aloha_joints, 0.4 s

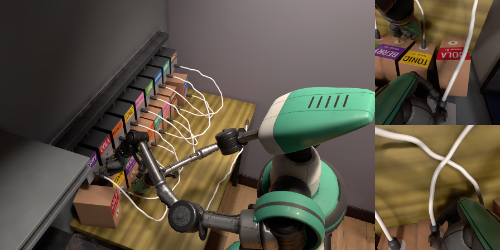R joints 57 7 -66 60 11 -74 -71, 641 -102 57, 69 -66 -30, 3 44 -90, 3, tips 16 35 124, 15 61 125, 7 45 62, -10 44 56, -22 42 51. L joints 77 4 -58 58 23 -85 -90, 702 81 266, 77 56 -30, 3 44 90, 4, tips 17 -34 124, 18 -60 126, 7 -46 62, -10 -43 56, -22 -42 51. Torso joints 274. Base. Camera 156 761 1264, 21 -70 -68, -96 -29 0
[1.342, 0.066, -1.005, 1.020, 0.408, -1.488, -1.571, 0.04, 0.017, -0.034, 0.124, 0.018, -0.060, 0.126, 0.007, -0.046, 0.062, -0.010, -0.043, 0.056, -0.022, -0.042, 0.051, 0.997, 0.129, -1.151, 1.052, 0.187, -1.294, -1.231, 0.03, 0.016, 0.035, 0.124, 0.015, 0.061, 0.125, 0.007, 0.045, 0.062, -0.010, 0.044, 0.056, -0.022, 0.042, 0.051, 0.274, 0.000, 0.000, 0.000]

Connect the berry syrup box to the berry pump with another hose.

[1.350, 0.055, -1.008, 0.997, 0.402, -1.477, -1.569, 0.00, 0.020, -0.064, 0.109, 0.022, -0.029, 0.110, 0.007, -0.045, 0.062, -0.010, -0.043, 0.056, -0.022, -0.042, 0.051, 0.997, 0.127, -1.151, 1.049, 0.187, -1.293, -1.232, 0.00, 0.017, 0.054, 0.117, 0.018, 0.041, 0.118, 0.007, 0.046, 0.062, -0.010, 0.044, 0.056, -0.021, 0.042, 0.051, 0.274, 0.000, 0.000, 0.000]
